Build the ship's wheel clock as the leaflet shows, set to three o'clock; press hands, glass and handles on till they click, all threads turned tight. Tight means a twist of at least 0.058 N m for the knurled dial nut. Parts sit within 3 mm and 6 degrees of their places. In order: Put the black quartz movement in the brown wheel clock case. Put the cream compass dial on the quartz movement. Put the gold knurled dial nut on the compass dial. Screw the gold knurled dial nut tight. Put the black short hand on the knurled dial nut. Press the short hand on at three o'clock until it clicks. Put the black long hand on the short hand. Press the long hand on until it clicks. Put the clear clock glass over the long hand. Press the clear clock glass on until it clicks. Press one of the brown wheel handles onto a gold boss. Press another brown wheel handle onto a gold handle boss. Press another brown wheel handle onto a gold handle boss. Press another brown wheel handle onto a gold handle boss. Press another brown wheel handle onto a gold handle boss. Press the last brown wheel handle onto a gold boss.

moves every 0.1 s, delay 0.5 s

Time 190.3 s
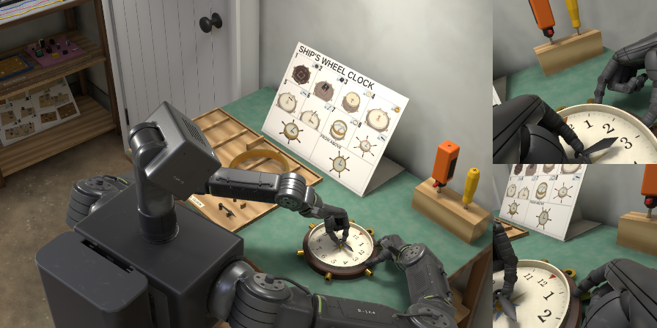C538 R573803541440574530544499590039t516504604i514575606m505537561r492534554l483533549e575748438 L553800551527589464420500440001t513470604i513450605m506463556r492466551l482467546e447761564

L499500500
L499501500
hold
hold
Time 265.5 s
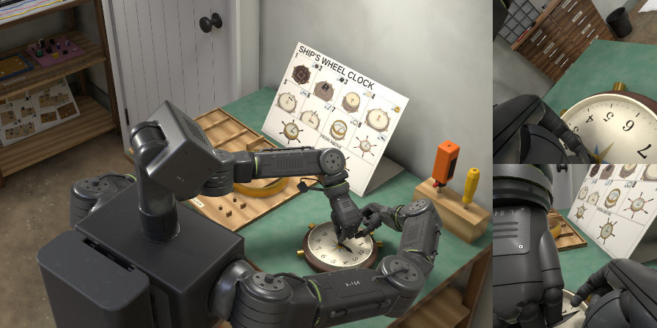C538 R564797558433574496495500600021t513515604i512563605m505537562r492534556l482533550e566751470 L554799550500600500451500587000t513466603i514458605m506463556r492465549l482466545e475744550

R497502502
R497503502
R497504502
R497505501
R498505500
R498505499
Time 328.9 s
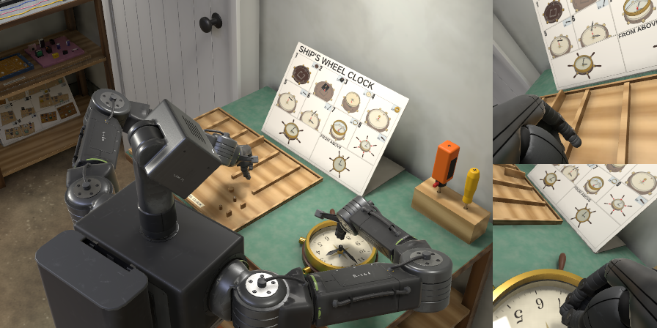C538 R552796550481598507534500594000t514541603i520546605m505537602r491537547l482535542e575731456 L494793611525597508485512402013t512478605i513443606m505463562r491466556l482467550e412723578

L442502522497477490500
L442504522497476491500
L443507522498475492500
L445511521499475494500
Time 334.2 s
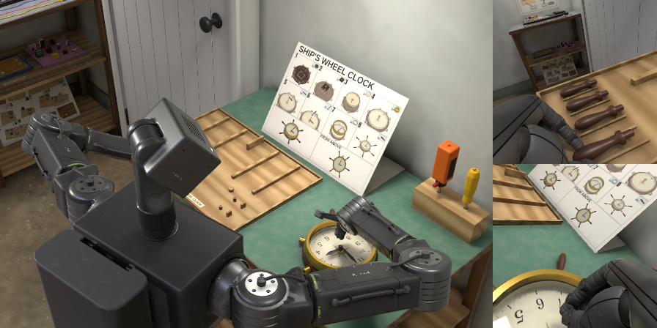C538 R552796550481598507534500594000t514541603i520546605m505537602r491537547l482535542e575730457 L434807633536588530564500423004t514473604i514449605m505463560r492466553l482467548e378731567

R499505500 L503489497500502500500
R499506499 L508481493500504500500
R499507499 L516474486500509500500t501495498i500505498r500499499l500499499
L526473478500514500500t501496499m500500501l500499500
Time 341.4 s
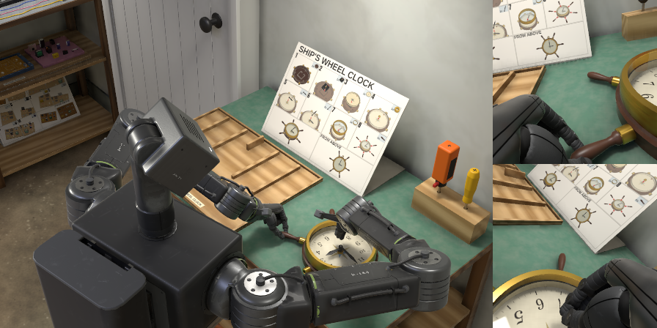C538 R552796551481598508534499594000t514541603i519545605m505536602r491537547l482535542e575731457 L518807564541588478453500412002t513471604i513450605m506463553r491464547l482465543e426736577

hold
Lt507473487i506528485m500499499
hold
hold
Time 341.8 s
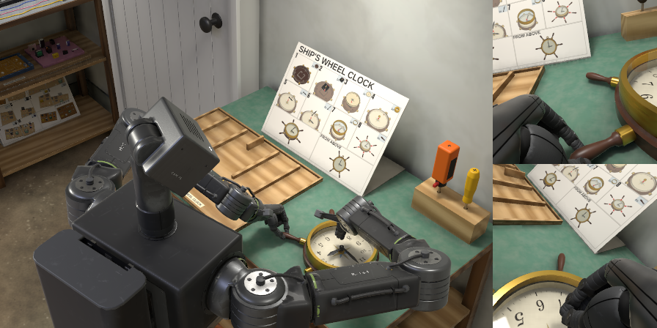C538 R552796551481598507534499594000t514541603i519545605m505536602r491537547l482535542e575731457 L519807563542588478453500412002t512471604i513450605m506463553r491464547l482465543e427736577

hold
R498505499 L501500500t505475488i505525487
R498503499 L499500505500501500500t503488496i502512496
L501499510501503502500t500501500i500499500
L506499515503506504500t499500500i500499500
R499503500 L513499521505510508500i500501500
L519499526507513511500i500501500e530473497
L525499529509516512500t501495499e538470494
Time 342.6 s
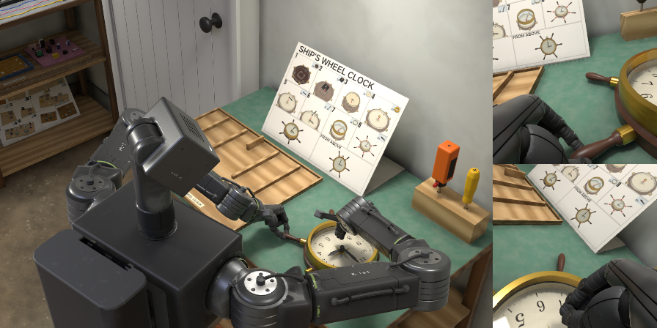C538 R552796551481598507534499594000t514541603i520545605m505536602r491537547l482535542e575731457 L519807563542588478453500412003t513471604i513450605m506462552r491464547l482465543e427736577

R499503500 L529498530511517513500t502493499e542474491
R499503501 L533497528512517512500e541484489
L535497525512517512500t503492498e539496487
R498503501 L537497521512517511500t504491498e540500485
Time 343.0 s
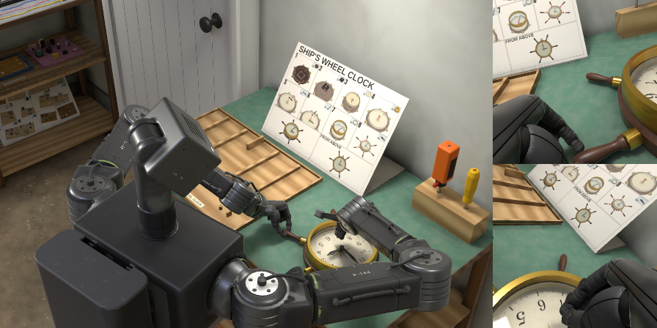C538 R552796551481598507534499594000t514541603i520546605m505537602r491537547l482535542e575730457 L521807568535591478447500415008t512476605i513450606m506462552r491464547l482465543e428734578

L538497518513518510500t504491498e540507483
R498503501t499505498i499496498m500501501r500501498l500501499 L540497514514518510500t505491498e540510480
R498503501t499500499i500498499m500503502r500499500l500500501 L541498511514518509500t505491498e539517478
Rt499503499i500497499m500502502r500499502l500499502 L541499507514518509500t506490497e537524476
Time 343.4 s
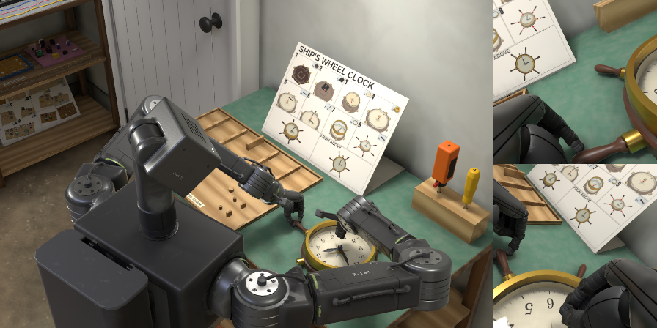C538 R553796551481598507534500594000t514541603i520546605m505536602r491537547l482535542e575731457 L529807577519597483432500426007t510476605i513451606m506462552r491464547l482465543e439726575

R498503501t500510496i499493498m500499500 L540500505514517508500e537526473
Rt501514494i498491497m500498499r500500501 L534500502513515506500
Rr500500499 L527500500511512504500t507494497i500498499
Rl501501499 L517499499t507500498i499492499m500500502r500501502l500501502
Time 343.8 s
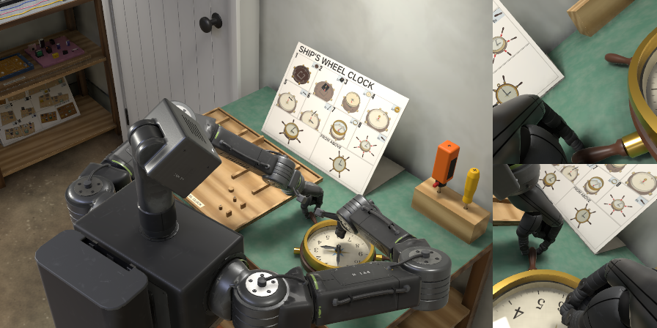C538 R553796552481598507534500594000t514541603i520546605m505536602r491537546l482536542e575731457 L540807583504600494419500441005t510474604i513450606m506462552r491464547l482465543e451727571

L509498499t507501499i499492499m500501506r500501503l500501503
L504497498502501500500t506501500m500501504
L501498498t505500500i500498500m499501506r500501505l500500503
Li500501501m499500505
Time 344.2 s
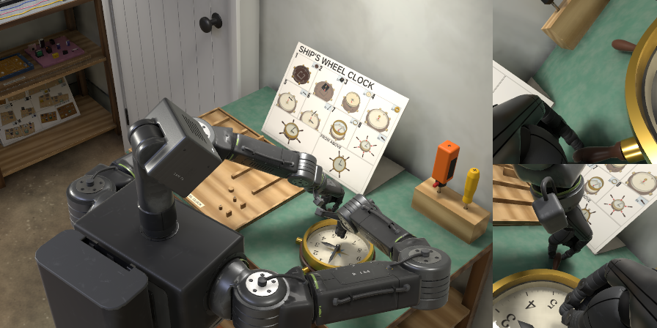C538 R553796552481598507534500594000t514541603i520545605m505536602r491536549l481534544e575731458 L551807586496600508410499456005t511473604i513449606m506462552r491464547l482465543e462733564

Lt504499500m500500502r500501504
Li500501500m500500502r500500502l501500501
Lt504499500
Lr500500501l501501502
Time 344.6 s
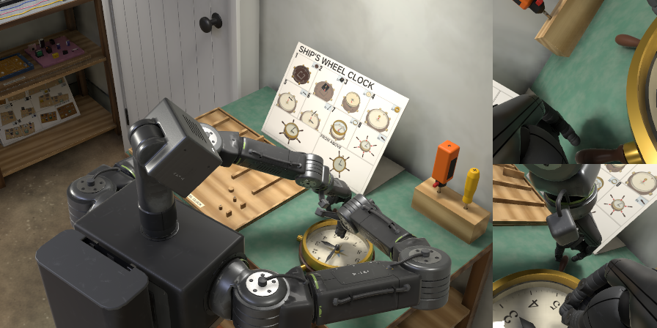C538 R553796552481598507534500594000t514541603i520545605m505536602r491536548l482535543e575731458 L555807586495599513408500460013t513478604i512441605m506463557r491465550l481466546e466735560

L499496499m500500501
L499490499t503498500
L495480501500496500500
L490470505500492500500t500499500
L479465511499485499500t498495499i501505499r500500499
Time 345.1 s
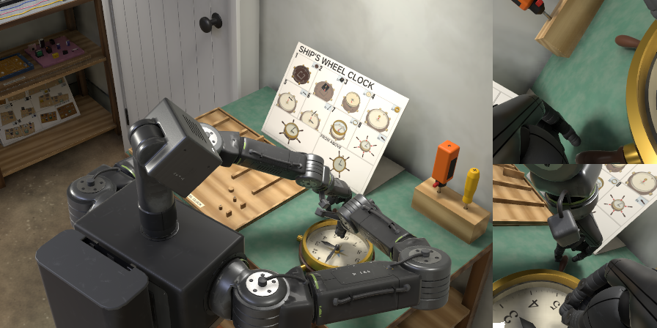C538 R553796552481598507534500594000t514541603i520545605m505536602r491536547l482535543e575731458 L555806586495599513408500460014t514480604i513442605m505464561r492466555l482466548e466735560

L469464515499480497500t497492498i501509498m500500498r500500498l500500498
L457473521498477495500t498501500i500501500m500500501r501500500l500500501e466471523
L448484524497476493500m500500501r500500501l500500501
L441494527496476491500t499505501r500500501
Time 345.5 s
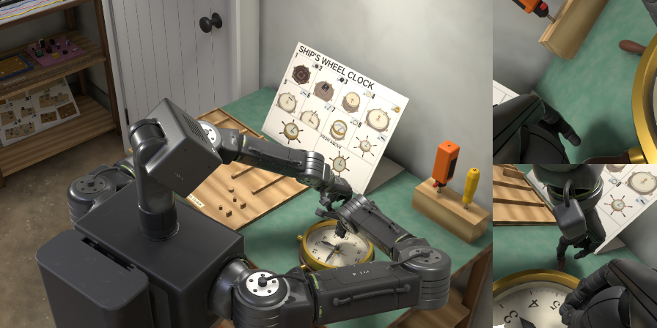C538 R553796552481598507534500594000t514541603i520545605m505536602r491536547l482535543e575731458 L555803586495599513409500459014t516479604i512441605m505464562r492466556l482467550e466733561

L438499528496476490500
L437501528496476489500e444499522
L437502528496476489500e445502518
L437502528496476489500e446501514
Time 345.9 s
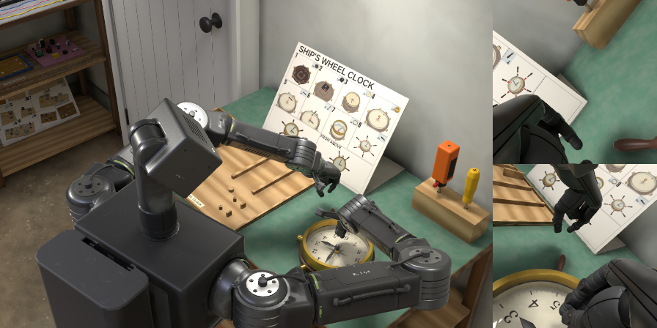C538 R553796552481598507534499594000t514541603i520545605m505536602r491536547l482535543e575731458 L545793590496599511419503441008t513475604i513446604m505464562r492466555l482467549e459724567

L436503527496476489500
L437502527497476489500
L437502527497476489500
L437503527497476489500e447508501
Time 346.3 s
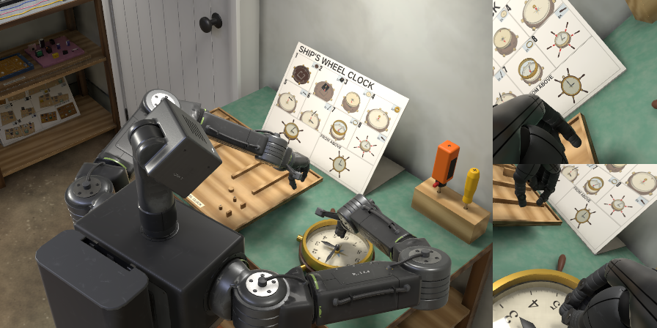C538 R553796552481598507534500594000t514541603i520545605m505536602r491536547l482535543e575731458 L527792599505600507437509423012t513479604i513444605m505464562r492466556l482467550e442721574

L437503527496476489500e449506498
L438502527496476489500
L438502527496476489500
L438502527497476490500
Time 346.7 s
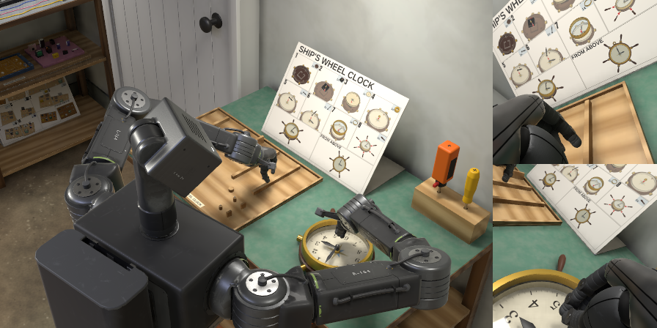C538 R553796552481598507534500594000t514541603i520545605m505536602r491536547l482535543e575731458 L508793607515599506460512409012t513479604i513444605m505464562r492466556l482467550e424722578

L438502527497476490500
L438502527497476490500e459503488
L439502527497476489500
L439502526497476489500
